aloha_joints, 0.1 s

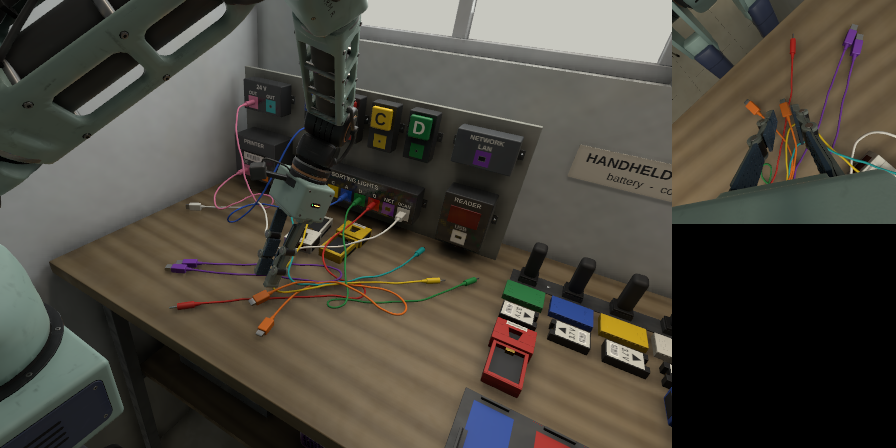R joints 41 50 44 104 -27 62 -140, 414 -26 868, -35 16 -92, 42 91 0, 28. Torso joints 366. Base. Camera -10 -394 1307, 75 42 -52, 53 -84 8
[0.716, 0.871, 0.760, 1.823, -0.469, 1.078, -2.444, 0.20, 0.366, 0.000, 0.000, 0.000]

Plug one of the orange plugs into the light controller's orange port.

[0.678, 0.982, 0.749, 1.689, -0.448, 1.256, -2.525, 0.20, 0.366, 0.000, 0.000, 0.000]
